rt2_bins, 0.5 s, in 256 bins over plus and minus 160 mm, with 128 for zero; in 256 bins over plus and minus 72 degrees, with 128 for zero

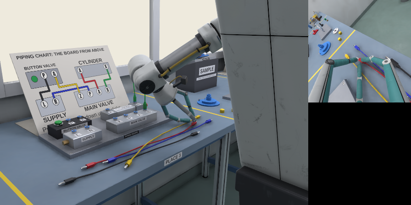R 571 -491 827, -12 -71 -69, -27 70 -67, 14, tips 0 -14 198, 12 5 198, -11 6 198. Base. Camera -70 268 1187, 71 -64 -29, -67 -75 1

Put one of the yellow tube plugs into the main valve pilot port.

0 120 184 165 126 126 108 218 128 128 128 128 129 128 127 129 128 128 128 128
